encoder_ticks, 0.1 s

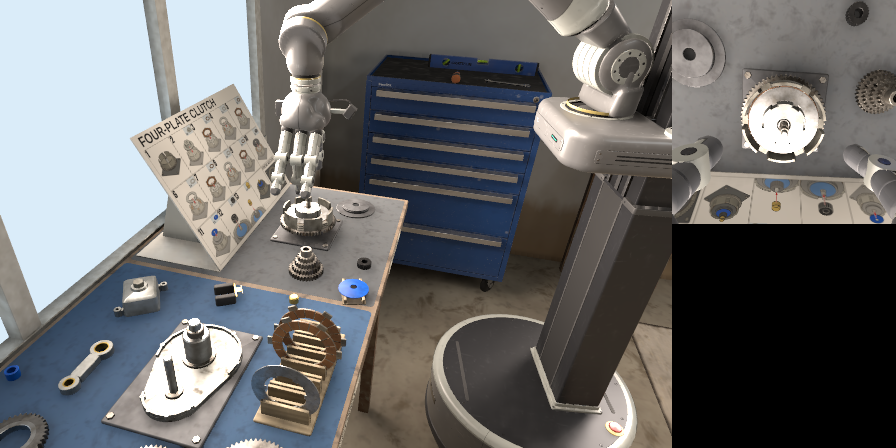R joints -9 47 7 80 -22 66 -84, 681 154 150, -4 3 -100, 15 99 2, 108, tips 0 -67 176, 30 122 159, 0 64 178, -30 122 159. Torso joints 820. Camera 548 1079 570, 6 -86 -51, -99 -10 4
1951,2577,2128,2953,1801,2794,1094,108,0,-67,176,30,122,159,0,64,178,-30,122,159,820

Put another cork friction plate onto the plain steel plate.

1950,2576,2127,2951,1800,2801,1092,108,0,-67,176,30,126,156,0,65,178,-30,125,156,820
